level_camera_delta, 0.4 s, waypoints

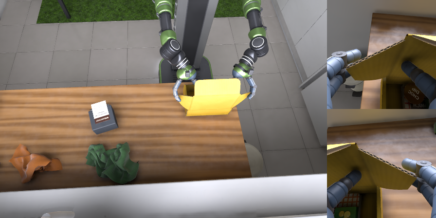R 118 858 435, 5 57 -82, -100 -1 -7, 60, tips 0 -38 145, 12 37 146, -12 42 146. L 376 858 447, 2 57 -82, -100 0 -3, 60, tips 0 38 145, 12 -37 147, -12 -42 147. Base. Camera 1040, 1 92 40, 100 -1 0

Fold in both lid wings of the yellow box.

R521500520501515499497t500500500i500500500m500491500 L477499520501485501492t500497500i500502500m500505500 B500500500
